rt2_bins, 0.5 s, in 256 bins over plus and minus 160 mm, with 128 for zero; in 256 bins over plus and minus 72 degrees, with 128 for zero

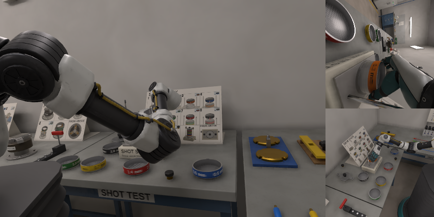R 586 -340 110, 65 11 -75, -6 99 9, 96, tips 14 -10 123, 21 107 124, 4 104 125, -13 100 122, -28 99 105. Base. Camera -370 -375 367, 98 -6 -17, -8 -99 -11

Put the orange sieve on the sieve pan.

0 128 128 128 128 128 128 1 128 110 121 129 139 123 128 140 125 128 138 126 128 135 124 128 128 128
